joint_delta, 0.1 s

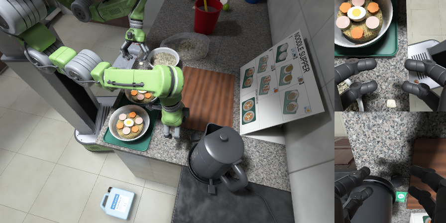R joints 28 -1 81 33 135 129 33, 534 -424 914, 16 -5 -99, 28 96 0, 59, tips 18 -38 147, 18 37 147, -18 37 147, -18 -37 147. L joints -21 -45 91 66 83 -136 66, 350 -40 896, -14 -49 -86, -96 29 0, 37, tips 18 26 131, 18 -26 131, -18 -26 130, -18 26 131. Torso joints 654. Base. Camera 481 -696 1488, 3 51 -86, 100 -4 1

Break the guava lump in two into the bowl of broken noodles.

R500500500500500500500501t500500500i500500500m500500500r500500500 L522483514503513484498495t500496499i500504499m500504499r500496499 B500500500
